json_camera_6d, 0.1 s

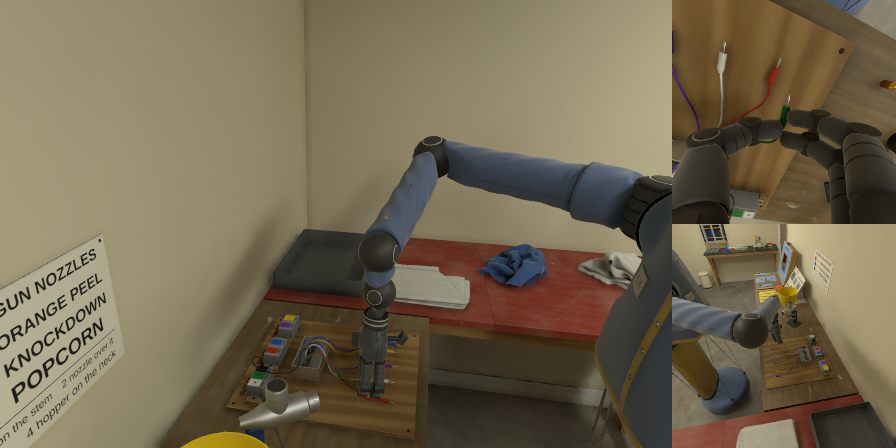R 73 405 1124, -10 95 30, 10 31 -95, 0, tips 0 -14 158, 15 12 160, -15 6 160. Base. Camera 842, 1 -93 -36
{"arm": {"position": [0.073, 0.405, 1.124], "rotation": [0.990, 0.067, 0.122, 0.096, 0.311, -0.945], "gripper": 0.000, "thumb": [0.000, -0.014, 0.158], "index": [0.015, 0.012, 0.160], "middle": [-0.015, 0.006, 0.160]}, "base": [0.000, 0.000, 0.000]}

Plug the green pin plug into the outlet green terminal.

{"arm": {"position": [0.040, 0.380, 1.115], "rotation": [0.960, 0.129, 0.248, 0.206, 0.269, -0.941], "gripper": 0.000, "thumb": [0.000, -0.009, 0.156], "index": [0.015, 0.008, 0.158], "middle": [-0.015, 0.002, 0.158]}, "base": [0.000, 0.000, 0.000]}
